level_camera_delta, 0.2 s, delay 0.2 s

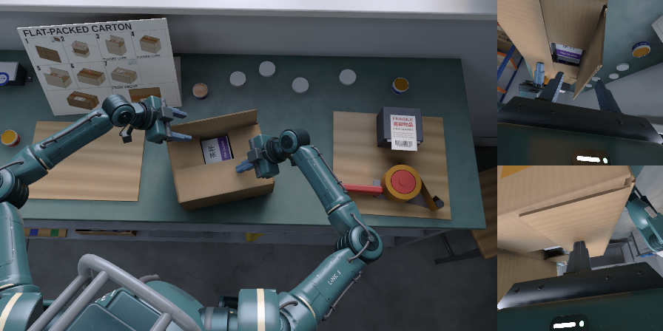R -22 1135 353, -67 74 -12, 20 2 -98, 0. L -177 1053 447, 61 78 13, -22 1 98, 60. Base. Camera 1265, 0 95 30, 100 0 0

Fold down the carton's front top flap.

R501504499499500499500 L501521499501501500500 B500500500
